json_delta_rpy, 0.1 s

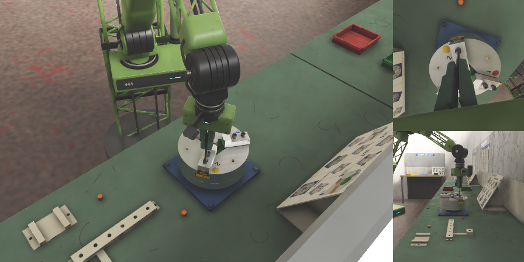R 849 81 186, 0 0 -100, -50 -86 0, 5. Base. Camera 1393 -103 838, -67 19 -72, 25 97 2

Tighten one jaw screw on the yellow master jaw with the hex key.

{"arm": {"position": {"x": 0.6, "y": 0.5, "z": 0.0}, "rotation": {"roll": -0.1, "pitch": 0.1, "yaw": -8.9}, "grip": 0.00}}
